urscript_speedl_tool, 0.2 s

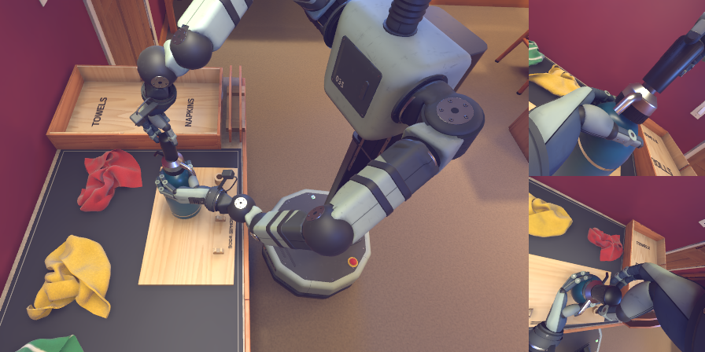R -189 583 480, 31 93 -22, -76 38 53, 41, tips 12 12 105, 21 66 105, 5 66 105, -8 35 48. L -188 710 477, -52 3 85, 85 -3 52, 67, tips 15 1 106, 19 -73 106, 6 -84 106, -8 -89 102. Base. Camera 1701, 5 83 55, 100 -6 0

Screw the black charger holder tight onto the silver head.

speedl(in_tool([0.003, 0.006, -0.002, -0.01, -0.82, -1.98]), a=5) # right
rq_move(115) # right
set_thumb([0.000, 0.000, 0.000]) # right
set_index([-0.005, 0.001, 0.000]) # right
set_middle([0.005, 0.001, 0.000]) # right
set_ring([0.000, -0.003, 0.013]) # right
speedl(in_tool([0.001, 0.002, 0.001, 0.00, 0.00, 0.00]), a=5) # left
rq_move(92) # left
set_thumb([0.000, 0.000, 0.000]) # left
set_index([0.000, 0.000, 0.000]) # left
set_middle([0.000, 0.000, 0.000]) # left
set_ring([0.000, 0.000, 0.000]) # left
set_base([0.000, 0.000, 0.00])
